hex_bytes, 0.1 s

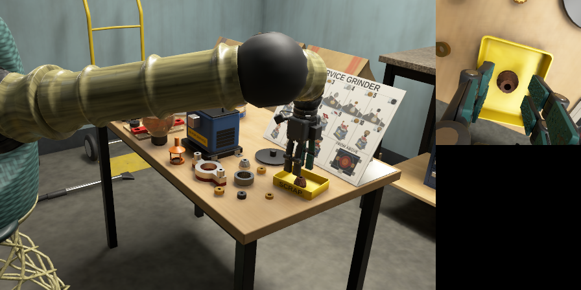R 241 544 1073, 0 100 0, 71 0 70, 47. Base. Camera 611, 1 41 91, 100 -2 0

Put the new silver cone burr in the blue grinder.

9167CD7D48017F783E948800800800
